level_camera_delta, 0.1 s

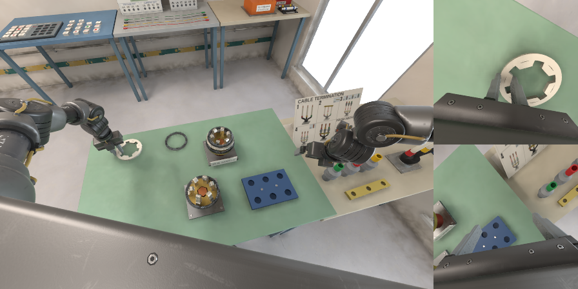R 358 553 336, 9 91 41, 97 0 -22, 110. L -497 742 475, -1 100 0, 91 1 41, 21. Base. Camera 757, 0 82 57, 100 0 0

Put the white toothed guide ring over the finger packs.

R500500500 L509470496500505500479 B500500500
